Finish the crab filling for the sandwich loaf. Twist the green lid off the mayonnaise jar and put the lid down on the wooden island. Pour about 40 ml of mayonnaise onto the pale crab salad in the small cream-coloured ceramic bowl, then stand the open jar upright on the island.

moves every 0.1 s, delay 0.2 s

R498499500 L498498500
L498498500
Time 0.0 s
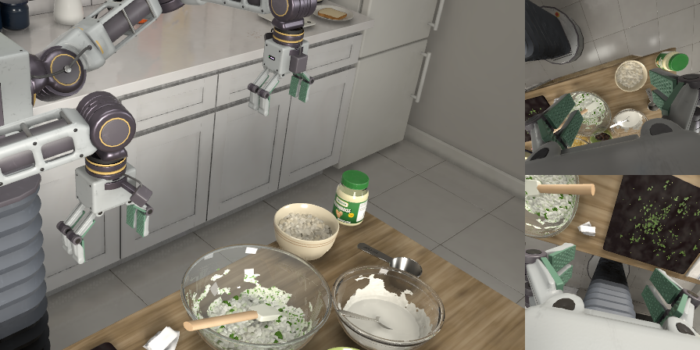C533 R457692482500600500427500432112e367651438 L531673589500600500573500568112e458634658

L498499499
L499500497499499500500
L500500494498499499500
L500500491498499499500
L500501489497499499500
R498498500 L501502487497498500500
L502502485496497500500
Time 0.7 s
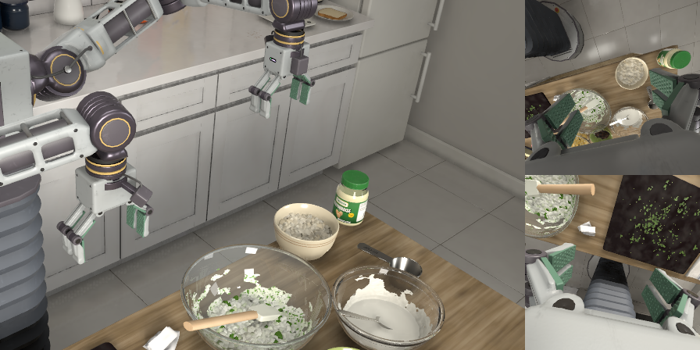C533 R457692482500600500427500432112e367651438 L531673586500600498572501569112e460635657

L502503483495497499500e513513495
L502503481494496499500e513515495
L502504479493496500500e514515494
L502504478493495500500e514516493
L502504477492494501500e514517493
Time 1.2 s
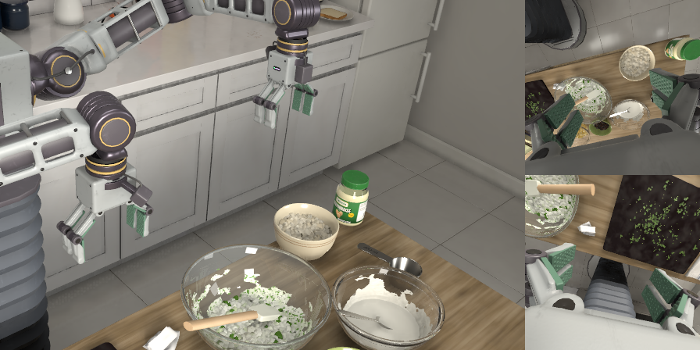C533 R457692482500600500427500432112e367651438 L533676577501600490568506573112e465640655

L502505476491494501500e514519493
L503503475491493501500e514519492
L503504475490492502500e514523492
L502505476489492503500e512523493
L503504477488491504500e510523494
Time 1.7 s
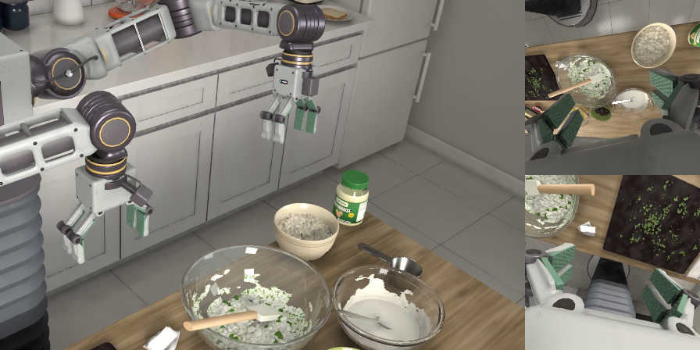C533 R457692482500600500427500432112e367651438 L536679564501597476560519578112e471649652

L503504478488490505500e510526493
L503503480487489506500e509527494
L504504482487488507500e505528496
Re503499502 L505503484487487507500e504527496
L506505487487486508500e502528497
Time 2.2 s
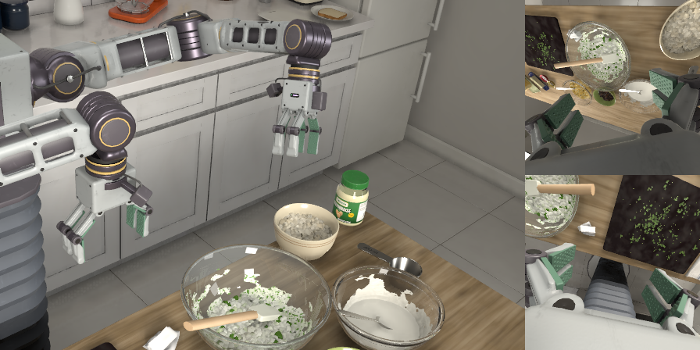C533 R457692482500600500427500432112e367652438 L539682551499589455542541581112e477663649

L507505490486485510500e500531497
L508504493486485511500e499529497
L511503496486485511500e497526498
L512507500486484512500e495528499
L513506504486483513500e492529500
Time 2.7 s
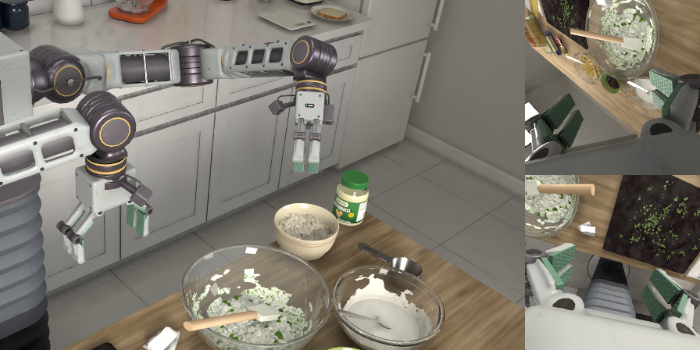C533 R457692482500600500427500432112e367651438 L545684544500575434511566575112e478680647

L514508508486482514500e491530499
L515509513486482515500e489529500
L516511517487482515500e487527501
L516513521487482516500e485527501
L516514524487482516500e484525502
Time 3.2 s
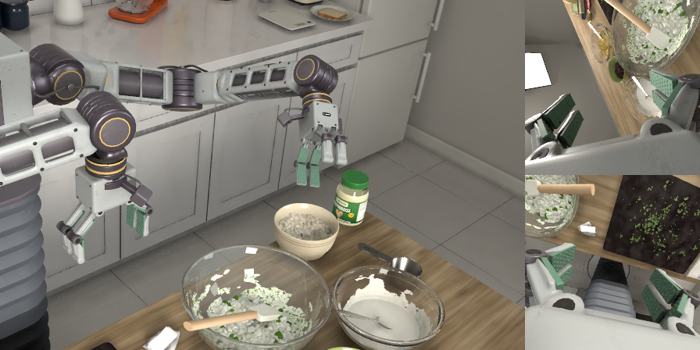C533 R457692482500600500427500432112e367651438 L553689547508556417470580551112e472697647

L516516528487481516500e482524503
L515518533487481516500e480524503
L514519537487482516500e479522503
L513520539487482515500e478520503
L511521541488482515500e477518503
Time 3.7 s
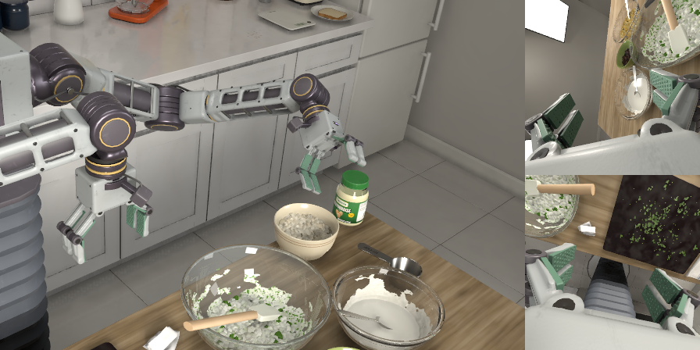C533 R457692482500600500427500432112e367651438 L563699562524538411433573513112e462712649

L509521543489482515500e477516503
L507522546489482514500e477515504
L505522548489483513500e477514504
L502521547489484512500e478512504
L500520546490484511500
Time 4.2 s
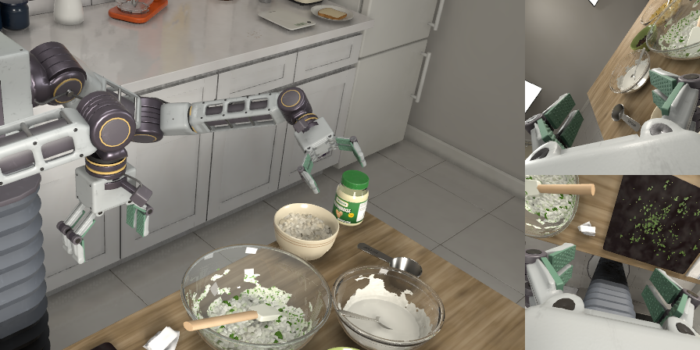C533 R457692482500600500427500432112e367651437 L570711586545528415418550472112e448723651

L498519546491485510500
L497517545492486509500
L495517543492486509500e481504504
L494515541493487508500e482503504
L493513538494489506500e484503503
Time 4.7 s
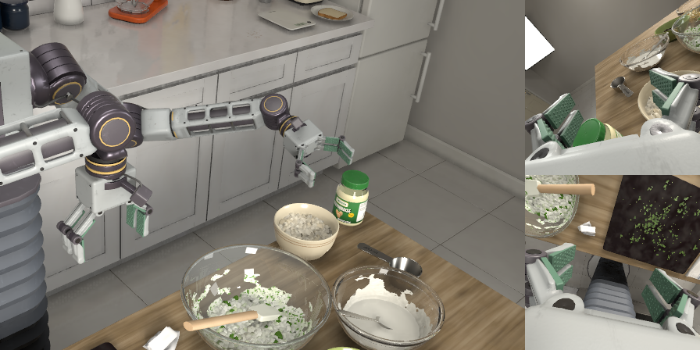C533 R457692482500600500427500432112e367651438 L570723611563524426423524441112e435729653

L492511534494490505500
L492510531495491505500
L493508528496492504500
L493506523496493503500
L494504518497494502500
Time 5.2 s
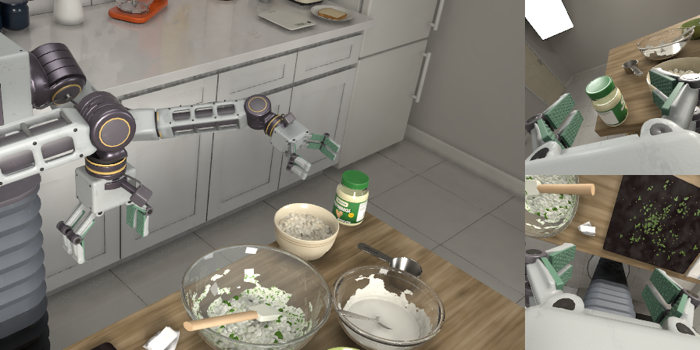C533 R457692482500600500427500432112e367651438 L567731632575524438435507424112e425731654

L495502513498496502500
L496501509
L497500505499499500500
L498498501500499500500
hold
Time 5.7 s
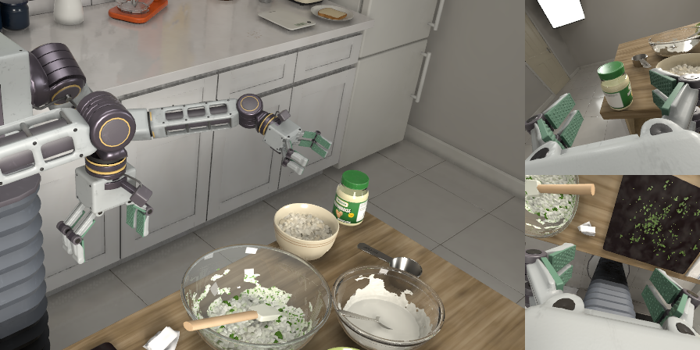C533 R457692482500600500427500432112e367651438 L565734641579524444442500418112e420731655

hold
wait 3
L498497500
L497496500
hold
hold
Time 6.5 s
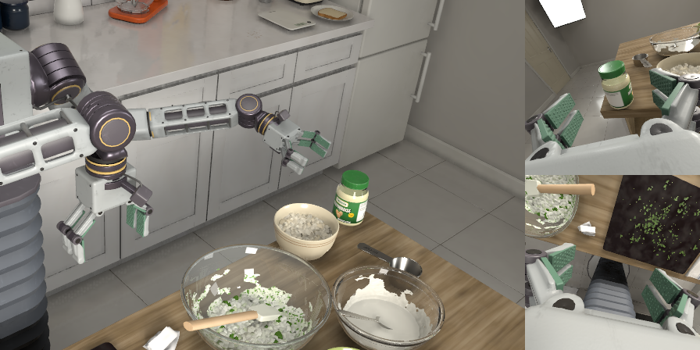C533 R457692482500600500427500432112e367651438 L565734641580524445443500418112e420731655

hold
R498499500500509500500 L502502498
R498499500500520500500 L506507494
R499498500500529500500 L513514489
R499498500500537500500 L518520484
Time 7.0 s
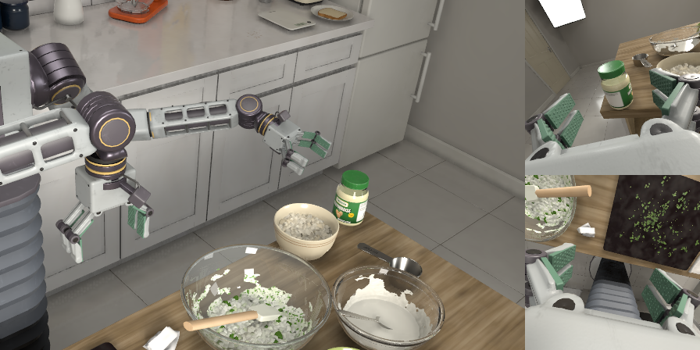C533 R457692482500600500421499439112e367651438 L565735641580524445443500418112e420732654

R498499501500541500500e497477504 L521522483e522503490
R498499501500542500500e493458509 L521522483e522502489
R498497501500542499500e493456512 L520517484e522502488
R497498500500541499500 L518512484e522501489
R497498500500541500500 L518508485
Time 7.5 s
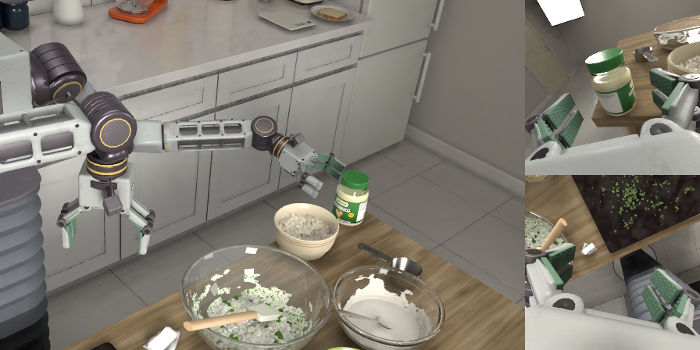C533 R457692482500600499400500508112e365641439 L577747632579524444443500418112e430734649

R498498499500541500500e502491506 L517506486
R499499499500541500500 L517503487
R499498500500541500500 L514501489
R498499501500541500500 L509500492
R498498501500540499500e500490507 L505499495500500500460
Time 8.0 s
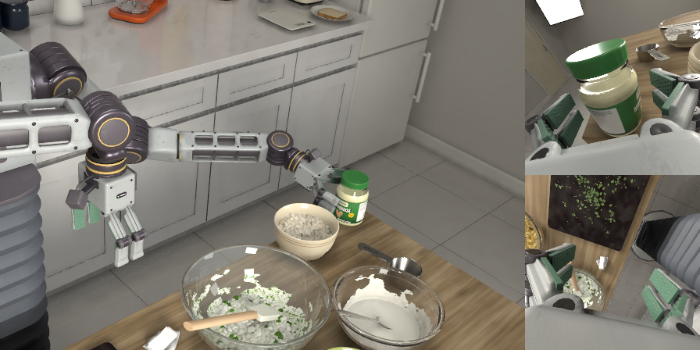C533 R457692482499600499436500577112e363631443 L588752624580524444443500418112e440733644

R497498501500541499500 L502498498
R497498500500541500500
R498498500500542500500 L498494499
R499498500500542500500 L498489499
R498499500500542500500e502489510 L498481499
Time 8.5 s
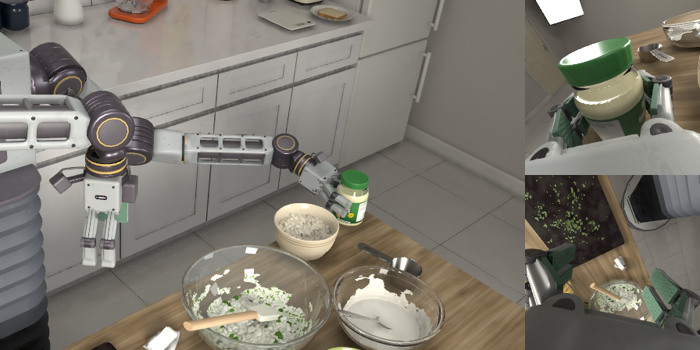C533 R457692482500600499509501600112e362626446 L590752623580524445443500418080e444733642

R497498500500542500500 L499468500
R496498500500543500500 L498459500
R497498500500544499500 L497456500
R498498500500543499500 L496457498
R498499500500543500500 L494458495500501499500e502486513
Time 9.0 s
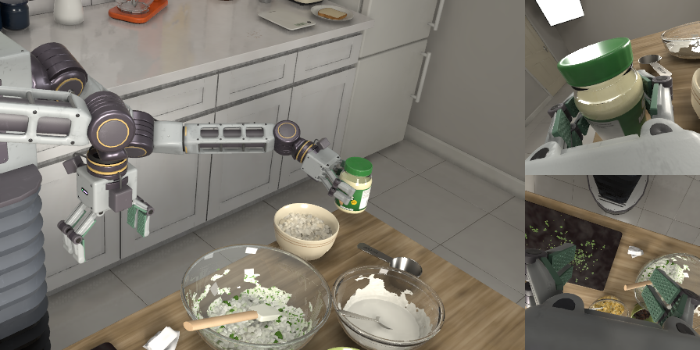C533 R457692482499600500579501561112e361619450 L590740622580525445443500418080e443730646

R498499500500542500500 L489461490500503500500e500488512
R498498500500541500500 L484464484500505500500e498492509
R497498500500536500500 L476470476500507499500e494496507
R497498500500528500500 L468477468499509499500e489500505
R498499500500515500500 L464486464499509499500e487505502
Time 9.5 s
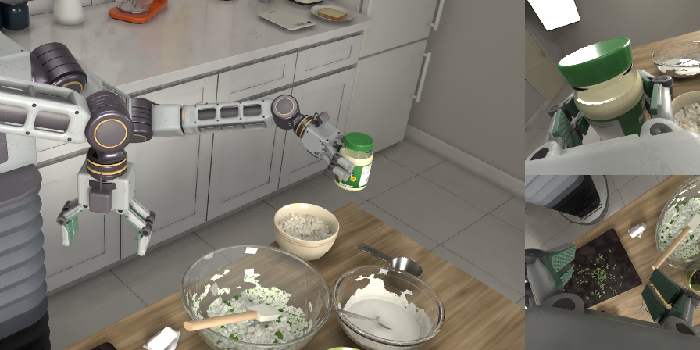C533 R457692482500600500599500485112e361613455 L585720616576525441439500421080e442724654

L463493461500510500500e487507500
L462498460500511500500e488507499
R498498500500500500500 L463497461499511499500e489506499
L462497460499511500500
L461497460500511500500
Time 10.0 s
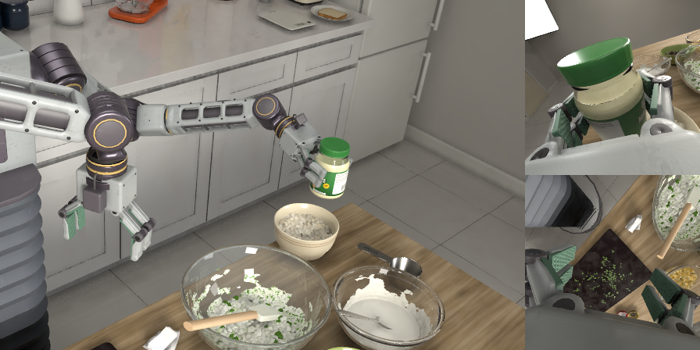C533 R457692482500600500594500467112e361611458 L566717596565525428426500433080e433726656

L461497460500511500500
R497499500 L461497461500511500500
L461498460500512500500e495503499
L462498460499511499500e497502499
L462497461499511500500
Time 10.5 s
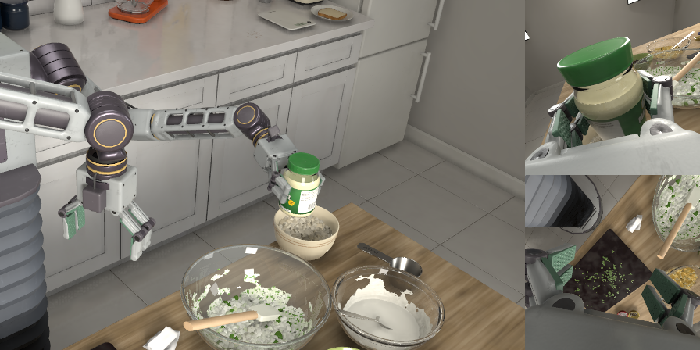C533 R457692482499600500594500466112e361611458 L546717574549525416414500449080e427729655

L462497462500511500500
R498498500 L462497462500511499500
L462497461500511500500
L462496461500510500500
R499498501500500500483 L462497461500510500500e509498499
